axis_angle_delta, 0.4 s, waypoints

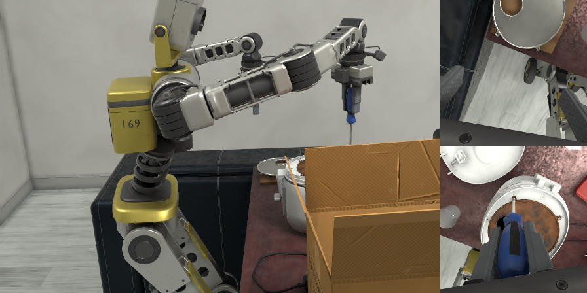R 514 12 324, -1 3 -100, 47 -88 -3, 24. L 287 391 241, 0 0 -100, 0 -100 0, 110. Base. Camera 97 -1621 817, 3 94 -33, 100 -6 -7

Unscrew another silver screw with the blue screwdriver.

right position: 0.1 0.0 0.0; rotation: -0.02 0.08 -1.00 6.0; gripper: 0.0
left position: 0.1 0.0 0.0
